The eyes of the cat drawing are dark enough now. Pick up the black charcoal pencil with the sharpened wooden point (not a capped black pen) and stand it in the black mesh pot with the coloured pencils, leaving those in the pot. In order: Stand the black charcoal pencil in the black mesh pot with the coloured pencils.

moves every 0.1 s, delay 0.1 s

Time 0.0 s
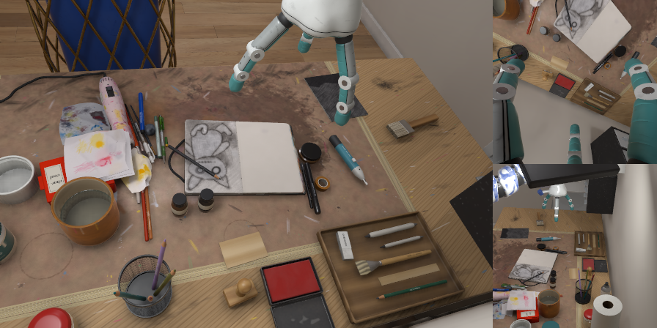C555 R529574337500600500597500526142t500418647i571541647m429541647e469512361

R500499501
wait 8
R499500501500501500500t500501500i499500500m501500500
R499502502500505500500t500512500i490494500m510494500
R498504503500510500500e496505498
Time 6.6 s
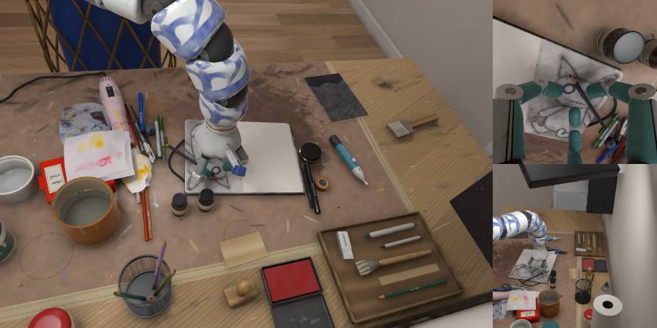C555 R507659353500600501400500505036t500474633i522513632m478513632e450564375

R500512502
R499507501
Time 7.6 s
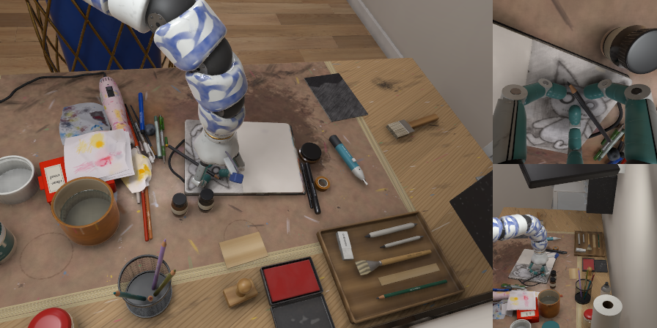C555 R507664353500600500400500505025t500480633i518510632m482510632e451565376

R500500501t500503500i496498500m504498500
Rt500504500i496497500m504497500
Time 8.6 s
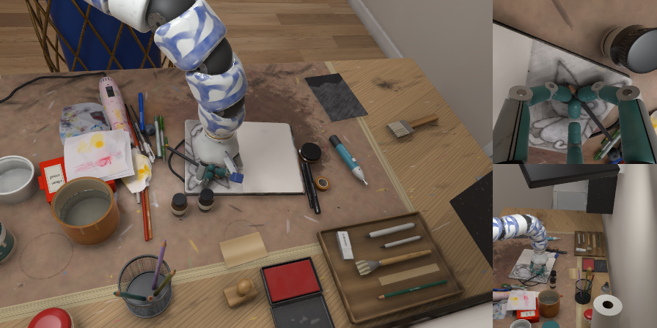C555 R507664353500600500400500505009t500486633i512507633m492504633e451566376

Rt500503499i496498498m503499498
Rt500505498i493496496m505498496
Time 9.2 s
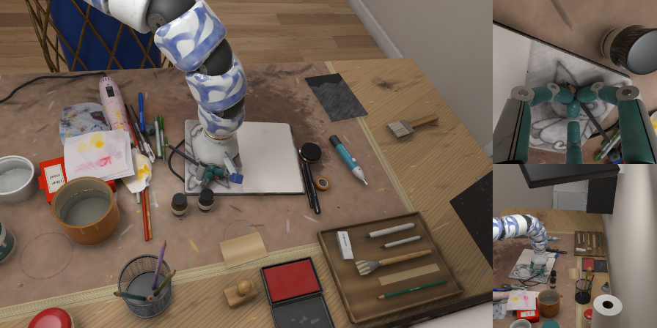C555 R507664353500600500400500505005t500489631i511506631m493502631e451566376

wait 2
R501494502499498500500
R502489503499497500500
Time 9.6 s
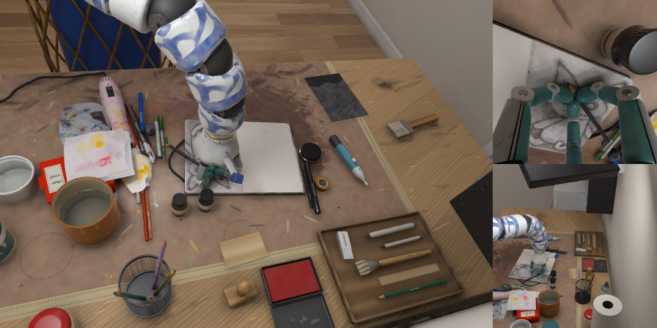C555 R507664353500600500400500505005t500489631i511506631m493502631e451566376

R504484505499494499500
R505481506499491499500
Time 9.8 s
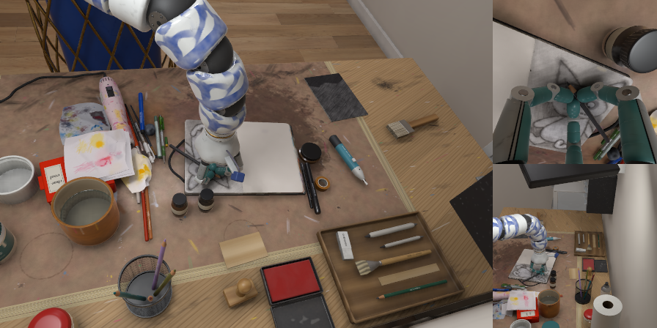C555 R508662354500600499400501503005t500489631i511506631m493502631e450565376

R505479505499487498500
R504476503498484496500
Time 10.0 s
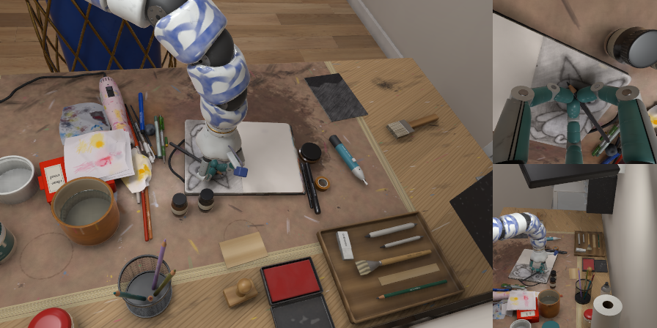C555 R509659355501600499400501498005t500489631i511506631m493502631e449564375

R500474497498482494500
R497470492498480491500
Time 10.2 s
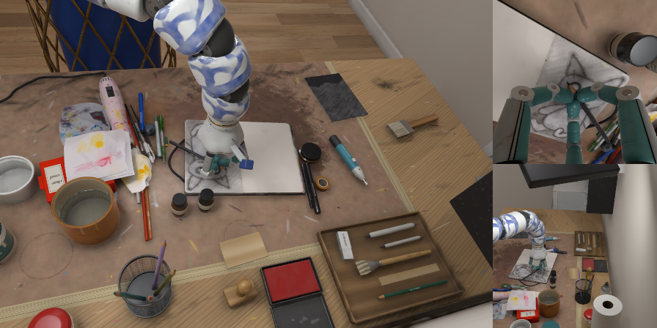C555 R509655355503600498401503489005t500489631i511506631m493502631e445563373

R492467485499480488500
R487464479500480486500
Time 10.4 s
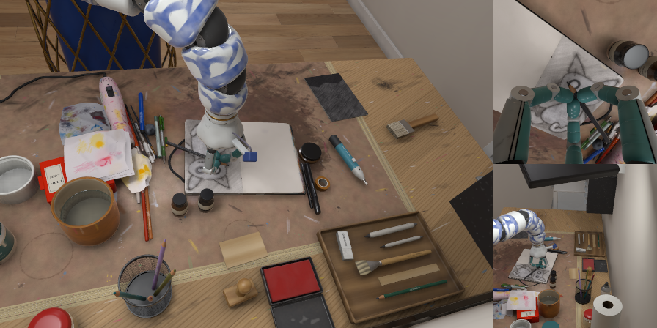C555 R509651353508600497403508479005t500489631i511506631m493502631e440562370

R482463473500481483500e440485468
R479463470501483481500
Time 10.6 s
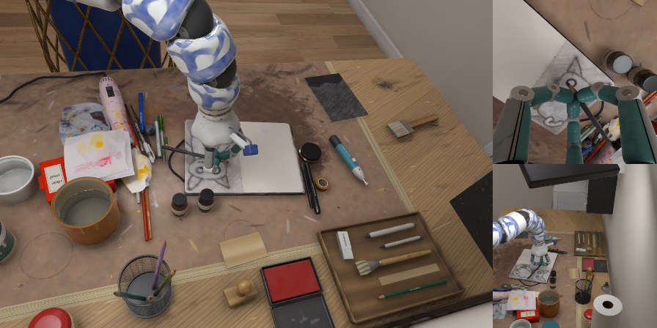C555 R507645350516599498406515468005t500489631i511506631m493502631e431560365

R477463467502486479500
R476463464502488478500
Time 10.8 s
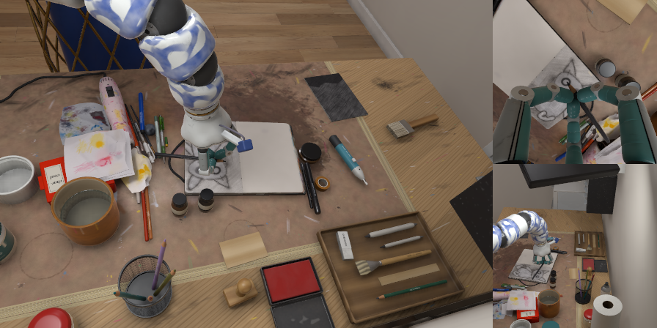C555 R505639345526597501412524460005t500489631i511506631m493502631e421557359

R476464463502490476500
R475466461502492476500
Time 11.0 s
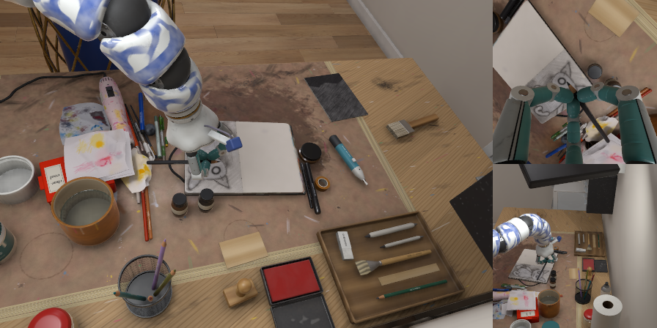C555 R502633339536593505418534455005t500489631i511506631m493502631e412556356

R475467461501494475500
R476469461500496474500
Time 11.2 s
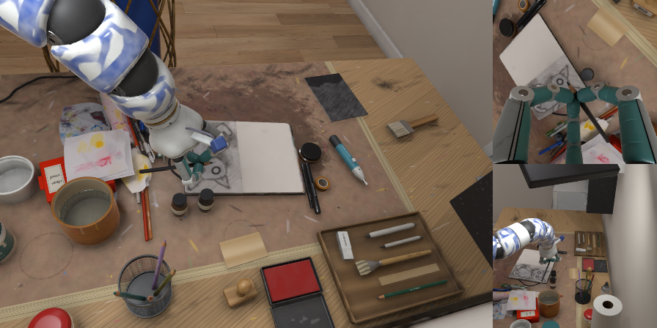C555 R499628333547588508425545452005t500489631i511506631m493502631e403557353

R477471462499498474500
R478473463497499474500
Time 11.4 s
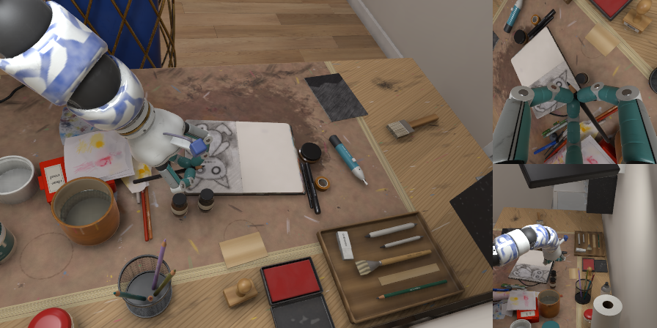C555 R495623327558581510433555450005t500489631i511506631m493502631e395559353

R480474464496500474500
R481476465495501474500e470523509
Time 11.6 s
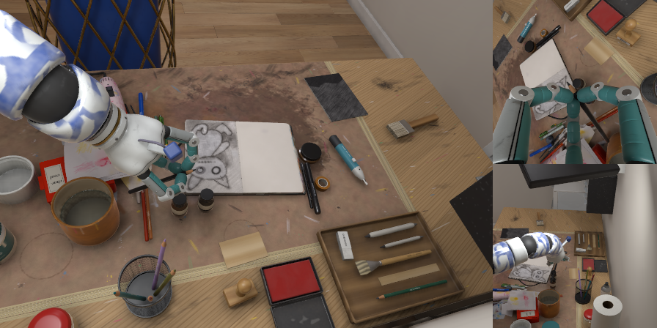C555 R492619322569572510441563449005t500489631i511506631m493502631e389562353

R483478467494502474500e476525510
R485480468493503475500
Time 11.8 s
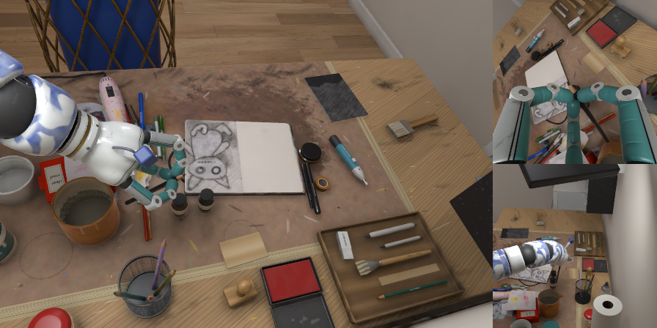C555 R490615316578562509450570449005t500489631i511506631m493502631e385566354

R488482470491503476500
R489485472490504476500
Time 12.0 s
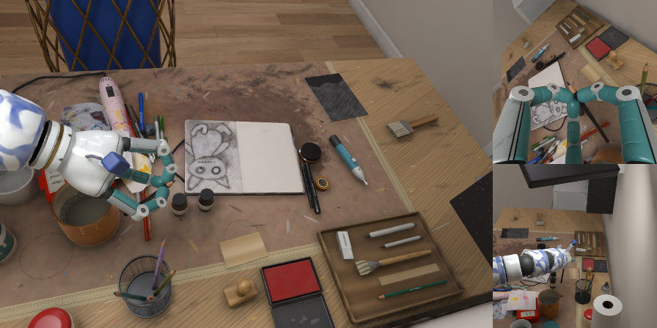C555 R488611311586551506459574447005t500489631i511506631m493502631e383570356

R491488474490504477500
R494491476489505477500
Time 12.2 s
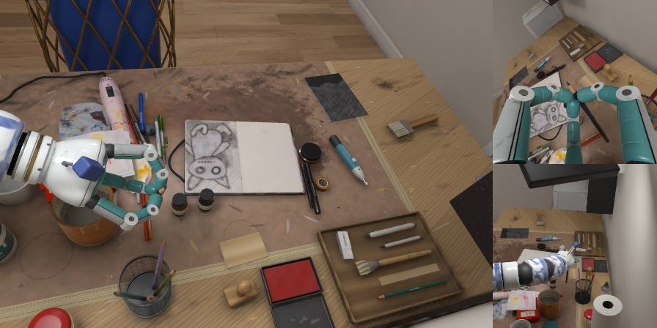C555 R487609306592540503468577444005t500489631i511506631m493502631e382574358

R498493479490504480500
R501496482491504483500
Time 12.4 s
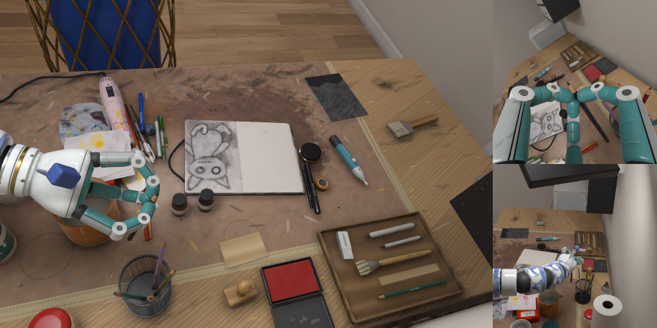C555 R486607302596528499477577441005t500489631i511506631m493502631e384579359

R503498487492503487500
R503500492494503490500
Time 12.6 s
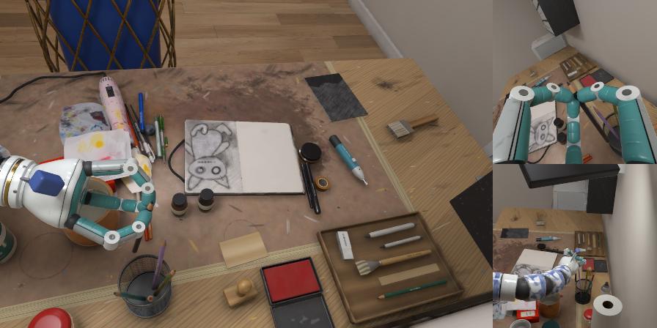C555 R486606299598519496483577438005t500489631i511506631m493502631e386581359

R502501496
R502501499
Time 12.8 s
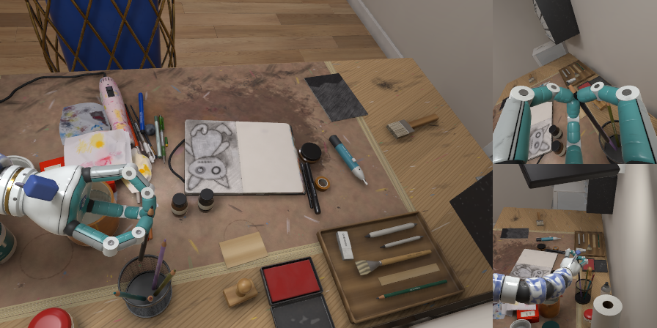C555 R486606297599513494486576436005t500489631i511506631m493502631e388583360

R502499500499501499500
hold
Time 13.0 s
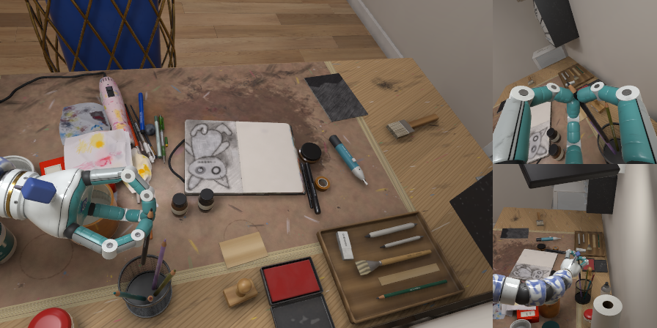C555 R487606297599511493487575436005t500489631i511506631m493502631e388583360

hold
hold
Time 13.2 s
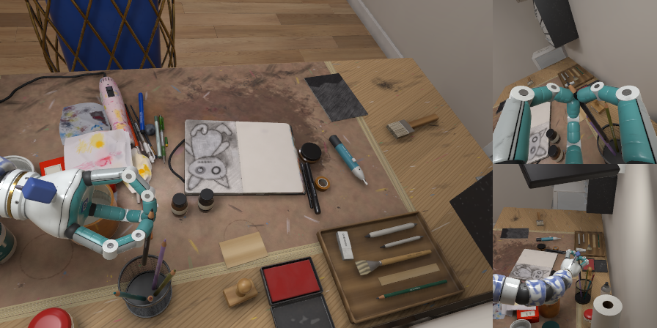C555 R487606297599511493487575435005t500489631i511506631m493502631e388583360

R500506502499499500500
R500513502499498499500
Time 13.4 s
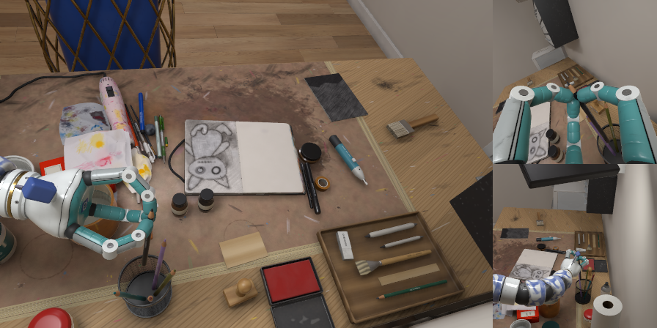C555 R487607297599511493487575435005t500489631i511506631m493502631e388583360

R500524502
R500532501499498499500
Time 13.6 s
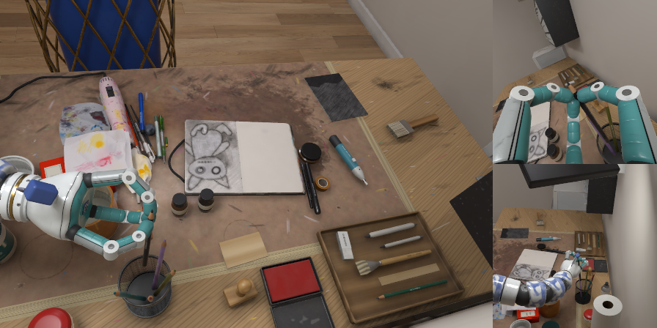C555 R487610297599510494489575435005t500489631i511506631m493502631e389584359

R500537501
R501537501
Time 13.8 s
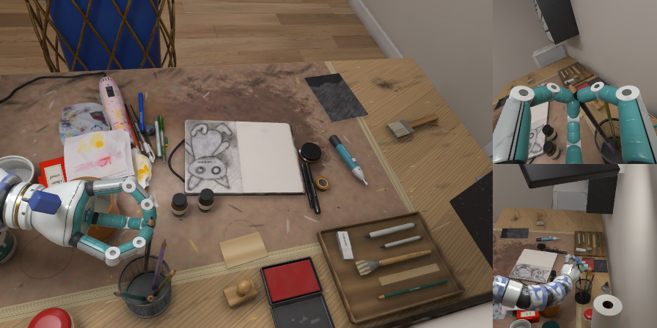C555 R487615297599509495490575434005t500489631i511506631m493502631e391585357

R500538501
R500535501
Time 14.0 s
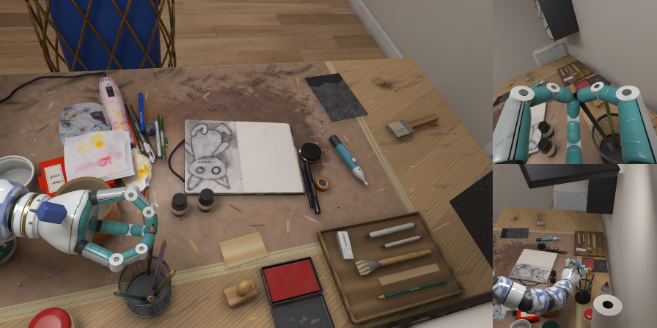C555 R486622297600508495491575434005t500489631i511506631m493502631e393585355

R501528500
R501522502
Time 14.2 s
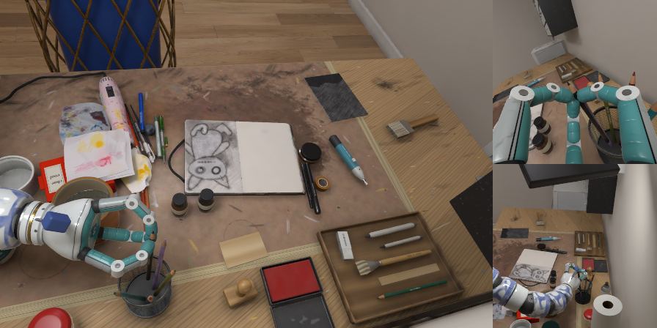C555 R486627297600508495491575434005t500489631i511506631m493502631e395585352

R501516502
R501510501
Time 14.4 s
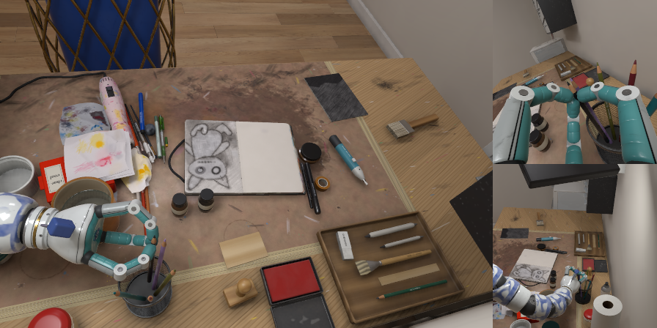C555 R486630297600509495490575434005t500489631i511506631m493502631e396584350

hold
hold
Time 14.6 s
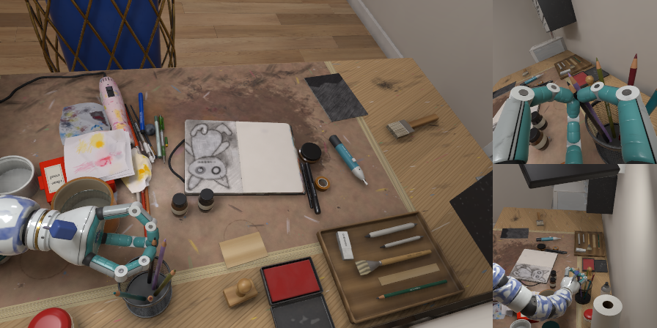C555 R487631297599509495490574434005t500489631i511506631m493502631e396584349

hold
hold
hold
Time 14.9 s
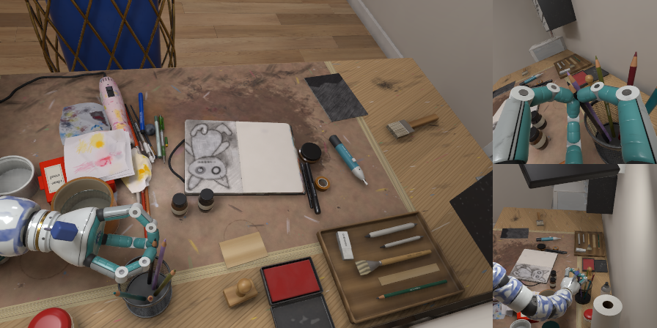C555 R487631297599509495490574434005t500489631i511506631m493502631e397584349

Rt500501499i495498498m503501498
Rt500498501i499500500m498504500
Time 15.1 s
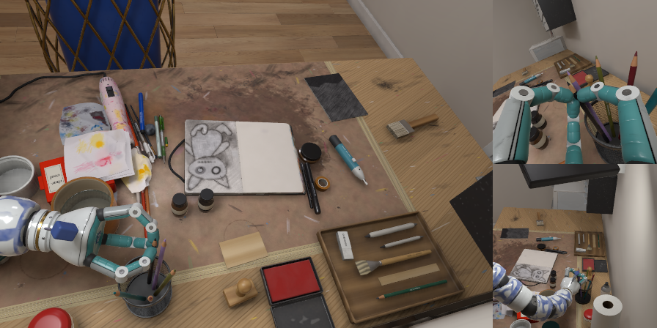C555 R487631297599509495490575434005t500489631i511506631m493502631e397584349

Rt500496501i502501501m494506501
Ri503501501
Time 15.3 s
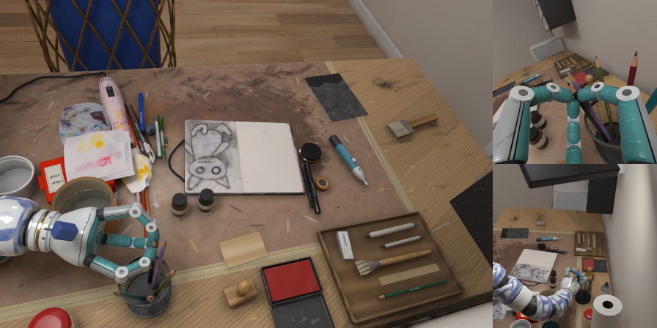C555 R487631297599509495490575434009t500487632i511507632m490504632e397584349

Rt500497501m495505501
Rm498502501
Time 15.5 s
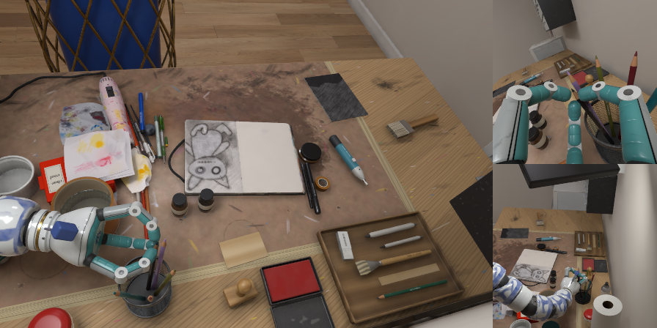C555 R487631297599509495490575434014t500485632i513507633m487507632e397584349

hold
R499499502
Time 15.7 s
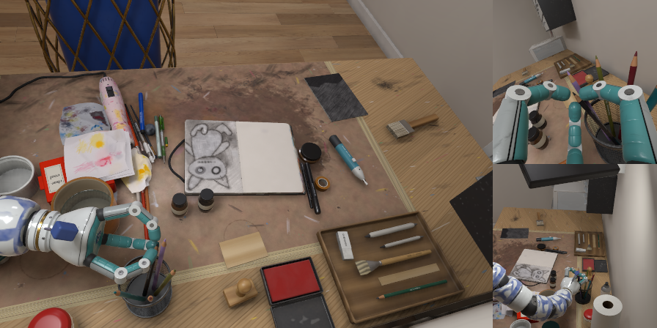C555 R487631297599509495490575434016t500484633i514507633m486508633e397584349

R495496502
R488491502
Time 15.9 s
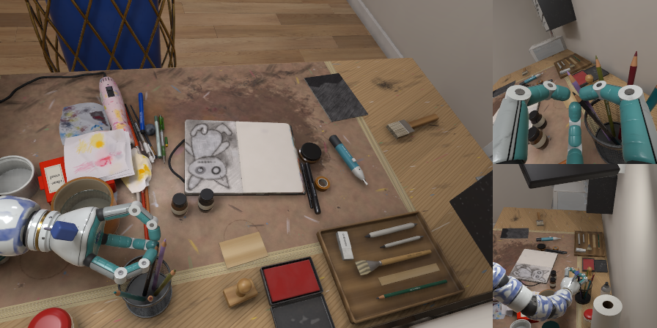C555 R486631297599509495490575434016t500484633i514507633m486508633e396584349

R480484502
R473476503500500500500
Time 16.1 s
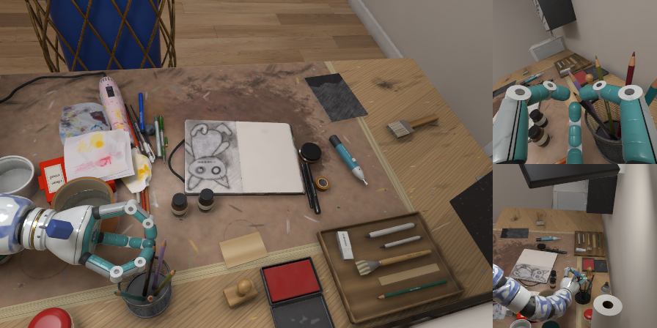C555 R483630297599510495489575434016t500484633i514507633m486508633e393585352

R470465504e467500520
R470454505t500494500i505503500m495503500
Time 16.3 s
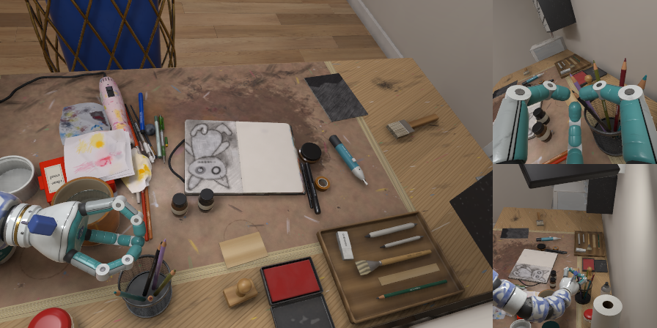C555 R479625297599510495489575434016t500484633i514507633m486508633e388585355

R473444504t500486500i512508500m487507500
R476440505t500487500
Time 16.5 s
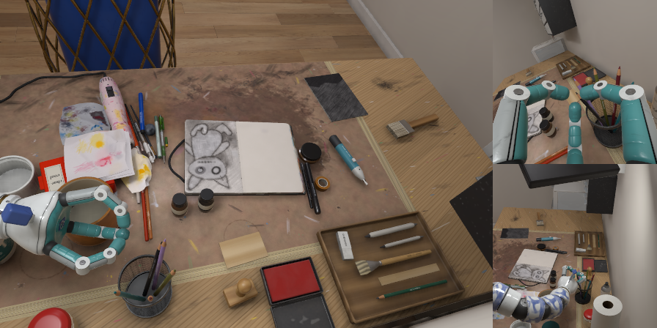C555 R474617297599511495488575434027t500478633i518510633m482511633e382584358

R481446504i508505500
R486457503m497502500
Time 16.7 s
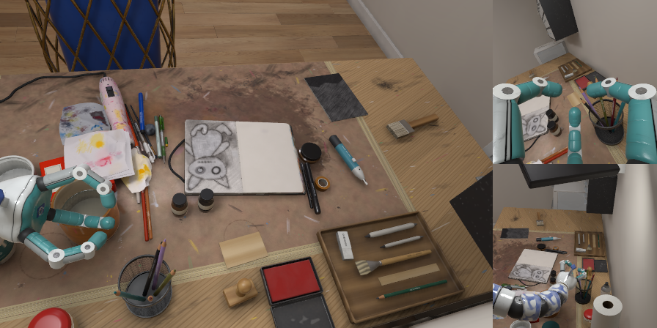C555 R470608297599511495488574434042t500471633i525514633m475514633e376582361

R492473503
R496484501
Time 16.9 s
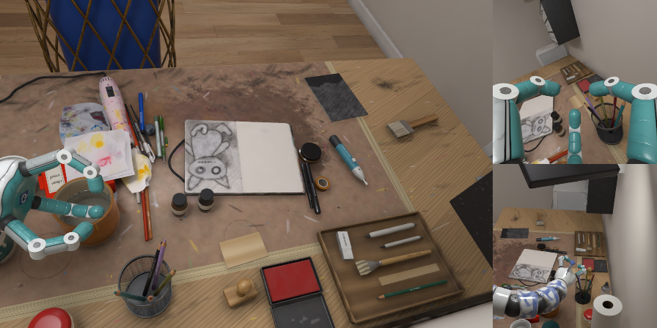C555 R469603298599511495489575434044t500470633i526515633m474515633e374581362

hold
hold
